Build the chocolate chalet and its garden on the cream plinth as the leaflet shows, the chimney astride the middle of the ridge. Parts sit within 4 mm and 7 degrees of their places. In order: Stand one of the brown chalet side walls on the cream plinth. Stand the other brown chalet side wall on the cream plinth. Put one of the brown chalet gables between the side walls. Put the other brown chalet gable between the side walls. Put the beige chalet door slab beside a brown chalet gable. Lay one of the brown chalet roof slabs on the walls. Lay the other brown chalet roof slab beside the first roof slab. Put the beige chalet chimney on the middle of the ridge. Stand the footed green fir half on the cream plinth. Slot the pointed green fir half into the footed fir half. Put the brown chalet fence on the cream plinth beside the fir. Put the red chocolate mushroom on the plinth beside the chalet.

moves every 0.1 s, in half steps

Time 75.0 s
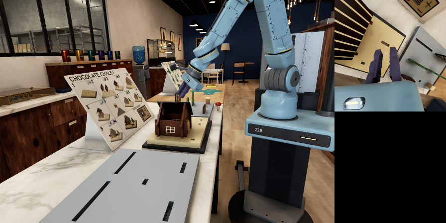C515 R505542464446583513461462584016e585436456

R486512526492482497500e484512466
R489506515494484500500e486510472
R489506521494486500500e483508493
R487510525492482499500e474510507
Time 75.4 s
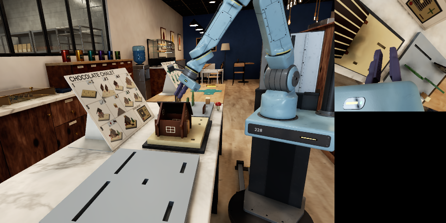C515 R503544468447584503450466580016e581438451

R482514531487474498500
R478514538483470499500
R478516538483470499500
R482514534483470499500
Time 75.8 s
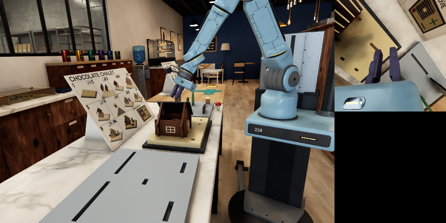C515 R499547476449584481433476571016e571442457

R485512529483472499500
R490510525486476499500
R493508517490484501500
R495504510494492500500
